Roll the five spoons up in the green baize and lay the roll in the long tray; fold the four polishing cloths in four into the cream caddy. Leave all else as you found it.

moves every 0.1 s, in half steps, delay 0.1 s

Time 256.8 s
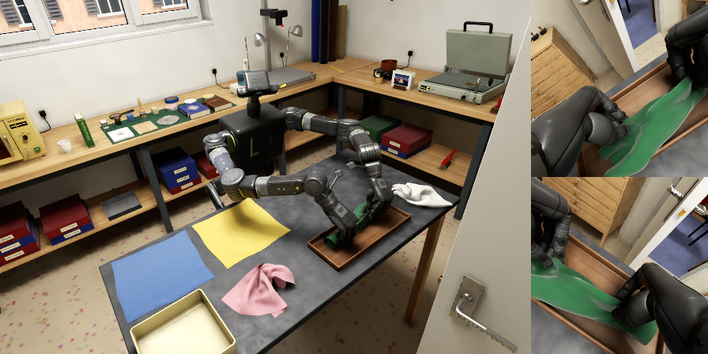C533 R558693457512598516570503428006t508529625i518546624m505554627r487547622l473549609e462660494 L586692478481598493452497588000t517464625i524449626m503451626r487453622l473451610e584655582

hold
hold
hold
hold
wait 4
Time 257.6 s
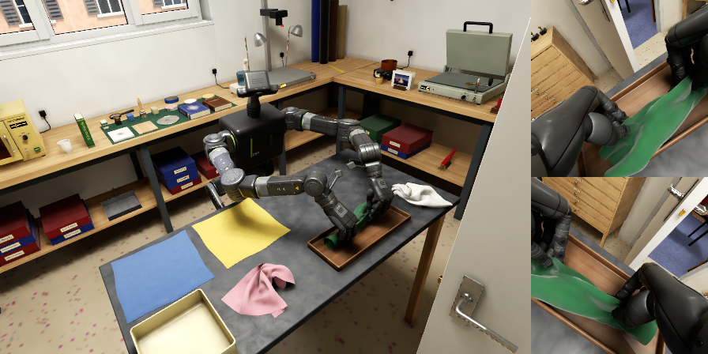C533 R558693457512598516570503428006t508529625i518546624m505554627r487547622l473549609e462660494 L586692478481598493452497588000t517464625i524449626m503451626r487453622l473451610e584655582

hold
hold
hold
hold
hold
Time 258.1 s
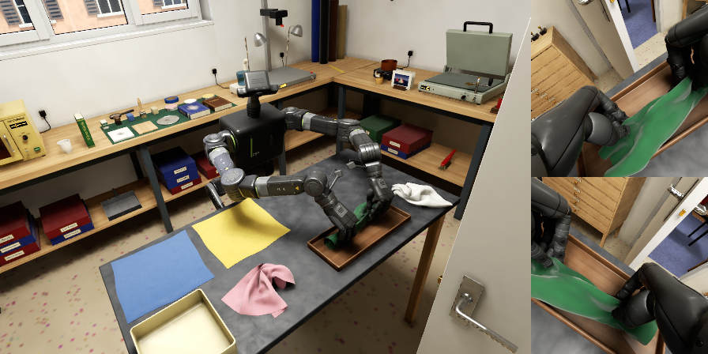C533 R558693457512598516570503428006t508529625i518546624m505554627r487547622l473549609e462660494 L586692478481598493452497588000t517464625i524449626m503451626r487453622l473451610e584655582

hold
hold
hold
hold
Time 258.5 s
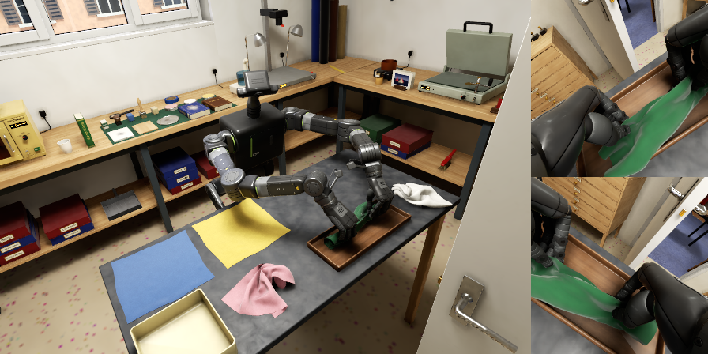C533 R558693457512598516570503428006t508529625i518546624m505554627r487547622l473549609e462660494 L586692478481598493452497588000t517464625i524449626m503451626r487453622l473451610e584655582

hold
hold
hold
hold
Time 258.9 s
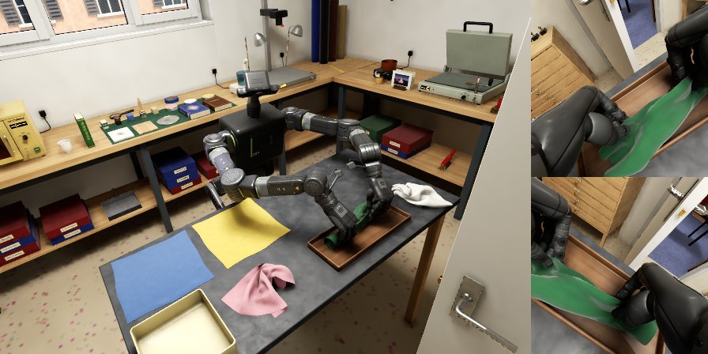C533 R558693457512598516570503428006t508529625i518546624m505554627r487547622l473549609e462660494 L586692478481598493452497588000t517464625i524449626m503451626r487453622l473451610e584655582

hold
hold
hold
hold
